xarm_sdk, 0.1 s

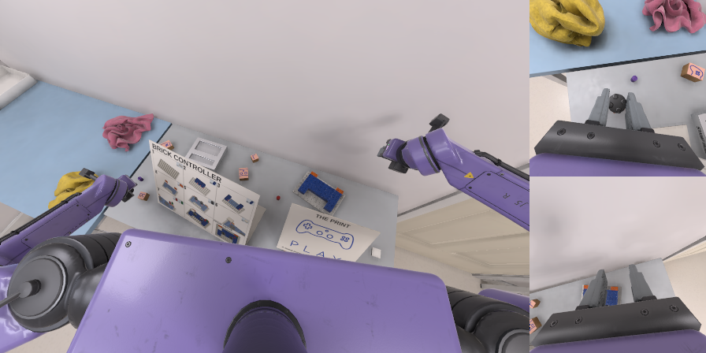R 466 -326 287, 53 -18 -83, -32 -95 0, 40. L 303 573 110, 31 49 -82, 84 -54 0, 30. Base. Head 8 64. Camera 111 9 766, 43 6 -90, 14 -99 0
right.set_servo_cartesian([465.9, -326.4, 286.6, 179.9, -33.9, -18.7])
right.set_gripper_position(366)
left.set_servo_cartesian([303.1, 572.7, 110.0, -179.9, -35.3, 57.3])
left.set_gripper_position(272)
base.move(0.0, 0.0, 0.0)
head.move(8.1, 64.1)

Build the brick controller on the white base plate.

right.set_servo_cartesian([465.8, -326.5, 286.8, 179.9, -33.9, -18.7])
left.set_servo_cartesian([349.9, 559.8, 159.4, -180.4, -35.6, 50.3])
left.set_gripper_position(184)
